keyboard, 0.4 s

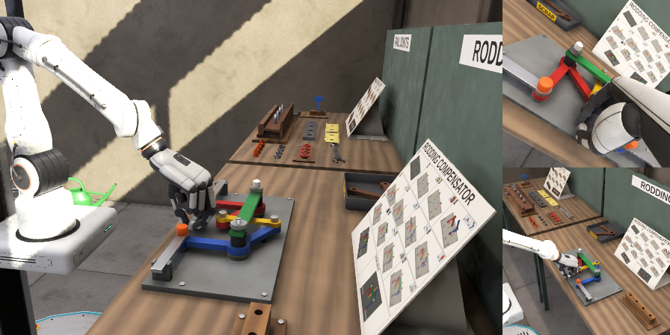R -142 453 954, 0 100 0, 98 0 -19, 11, tips 22 49 176, 34 81 178, 9 82 177, -14 57 91, -30 56 83. Base. Camera 1341, 1 31 95, 100 -2 0

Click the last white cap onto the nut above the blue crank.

> r20 x11 index 0 -2 -1 middle 0 -2 0 ring 0 1 -4 little 0 1 -3
